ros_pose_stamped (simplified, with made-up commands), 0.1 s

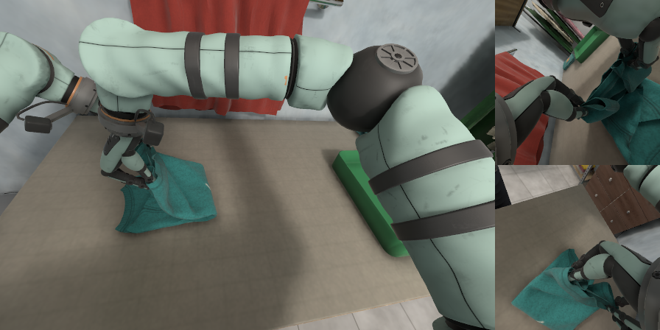R 548 28 859, 0 -41 -91, 0 91 -41, 0, tips 12 31 106, 18 42 105, 4 43 106. L 665 31 860, 0 -23 -97, 0 97 -23, 0, tips 12 -31 105, 17 -43 106, 2 -42 107. Base. Head -21 24. Camera 282 -32 1160, 63 -32 -70, -32 -94 13
right_pose: {position: {x: 0.5475, y: 0.0281, z: 0.8592}, orientation: {x: 0.001, y: -0.978, z: 0.210, w: 0.001}}
right_gripper: {position: 0.0000}
right_thumb: {thumb_x: 0.0117, thumb_y: 0.0312, thumb_z: 0.1064}
right_index: {index_x: 0.0176, index_y: 0.0421, index_z: 0.1055}
right_middle: {middle_x: 0.0038, middle_y: 0.0430, middle_z: 0.1065}
left_pose: {position: {x: 0.6651, y: 0.0308, z: 0.8600}, orientation: {x: -0.001, y: 0.993, z: -0.115, w: 0.001}}
left_gripper: {position: 0.0000}
left_thumb: {thumb_x: 0.0122, thumb_y: -0.0313, thumb_z: 0.1050}
left_index: {index_x: 0.0174, index_y: -0.0431, index_z: 0.1058}
left_middle: {middle_x: 0.0021, middle_y: -0.0417, middle_z: 0.1067}
base: {forward: 0.0000, left: 0.0000, turn_left: 0.000}
head: {pan: -0.359, tilt: 0.422}

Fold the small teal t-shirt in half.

right_pose: {position: {x: 0.5466, y: 0.0340, z: 0.8529}, orientation: {x: 0.000, y: -0.972, z: 0.233, w: 0.000}}
right_thumb: {thumb_x: 0.0141, thumb_y: 0.0566, thumb_z: 0.0976}
right_index: {index_x: 0.0161, index_y: 0.0273, index_z: 0.0996}
right_middle: {middle_x: 0.0041, middle_y: 0.0346, middle_z: 0.1023}
left_pose: {position: {x: 0.6650, y: 0.0353, z: 0.8535}, orientation: {x: -0.001, y: 0.990, z: -0.139, w: 0.001}}
left_thumb: {thumb_x: 0.0146, thumb_y: -0.0500, thumb_z: 0.0979}
left_index: {index_x: 0.0162, index_y: -0.0312, index_z: 0.1007}
left_middle: {middle_x: 0.0042, middle_y: -0.0338, middle_z: 0.1024}
